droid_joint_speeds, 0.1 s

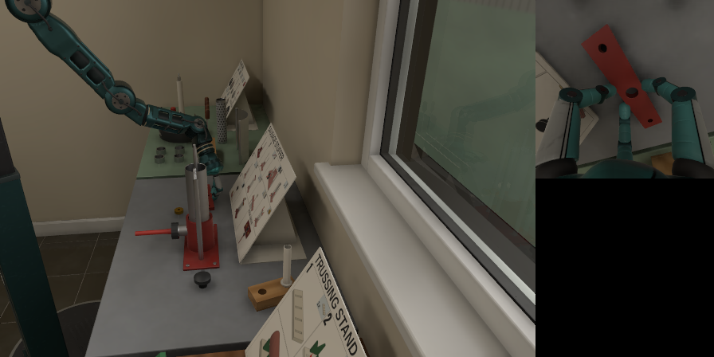R joints 17 28 40 -44 -61 -90, 485 -197 15, 0 0 -100, -4 100 0, 37, tips 0 -23 150, 31 18 152, -18 11 151. Torso joints 845. Base. Camera -221 -1378 766, 57 69 -45, 78 -63 1

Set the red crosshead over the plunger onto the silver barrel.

[0.04, -0.24, 0.71, 0.15, -0.27, -0.34, 0.85, 0.000, 0.000, 0.000, 0.000, 0.000, 0.000, 0.000, 0.000, 0.000, 0.000, 0.000, 0.000, 0.00]
